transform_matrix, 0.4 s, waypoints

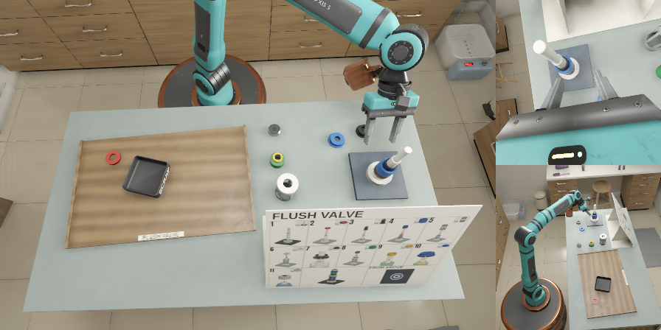R 804 95 1031, 45 -31 -84, -55 -83 1, 56. Base. Camera 868 -363 1688, -31 20 -93, 60 80 -3
matrix: 0.702 -0.552 0.450 0.804 -0.459 -0.834 -0.306 0.095 0.544 0.009 -0.839 1.031; gripper: 0.056
base: 0.000 0.000 0.000

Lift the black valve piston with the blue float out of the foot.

matrix: 0.703 -0.547 0.455 0.831 -0.458 -0.837 -0.300 0.122 0.545 0.002 -0.839 1.015
